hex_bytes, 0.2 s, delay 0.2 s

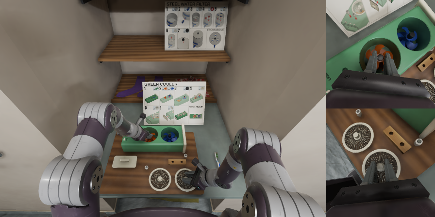R 120 778 301, -54 78 31, 49 0 87, 25. L -87 722 527, 42 80 42, 71 0 -70, 23. Base. Camera 814, 0 69 72, 100 0 0

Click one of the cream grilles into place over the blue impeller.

8558127B1800800800FFF83A8057AD800800800B4E800800800
